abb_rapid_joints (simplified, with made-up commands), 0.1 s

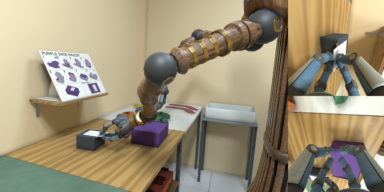R joints 42 100 -122 114 73 -45 -59, 652 -162 170, 22 14 -97, -73 68 -7, 30, tips 0 -25 179, 25 0 179, 0 25 179, -25 0 179. L joints 46 72 -129 101 -12 -64 -21, 792 238 80, 88 8 -47, 27 74 62, 7, tips 0 12 180, 13 0 180, 0 -14 180, -14 1 180. Torso joints 401. Base. Camera 179 1184 471, 37 -91 -16, -92 -38 3
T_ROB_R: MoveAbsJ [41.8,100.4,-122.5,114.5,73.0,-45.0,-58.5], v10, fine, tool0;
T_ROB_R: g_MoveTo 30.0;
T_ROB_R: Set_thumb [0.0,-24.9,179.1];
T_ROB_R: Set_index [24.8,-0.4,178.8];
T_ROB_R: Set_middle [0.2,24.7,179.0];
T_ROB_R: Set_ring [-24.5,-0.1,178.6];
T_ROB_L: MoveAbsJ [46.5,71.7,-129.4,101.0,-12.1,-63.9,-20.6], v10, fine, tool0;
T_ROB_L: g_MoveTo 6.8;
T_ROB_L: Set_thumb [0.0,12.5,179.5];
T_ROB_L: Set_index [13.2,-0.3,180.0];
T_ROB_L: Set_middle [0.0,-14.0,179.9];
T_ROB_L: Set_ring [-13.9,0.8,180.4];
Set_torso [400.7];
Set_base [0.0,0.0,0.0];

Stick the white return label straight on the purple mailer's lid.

T_ROB_R: Set_thumb [0.0,-24.8,179.3];
T_ROB_R: Set_index [25.1,-0.4,178.9];
T_ROB_R: Set_middle [0.2,24.4,179.2];
T_ROB_R: Set_ring [-24.9,-0.1,178.8];
T_ROB_L: MoveAbsJ [46.4,71.7,-129.3,100.9,-12.0,-63.8,-20.6], v10, fine, tool0;
T_ROB_L: g_MoveTo 0.0;
T_ROB_L: Set_thumb [0.0,8.1,175.9];
T_ROB_L: Set_index [4.4,0.2,173.9];
T_ROB_L: Set_middle [0.0,-3.9,173.9];
T_ROB_L: Set_ring [-2.4,-0.2,173.9];
Set_base [-0.1,0.0,0.0];
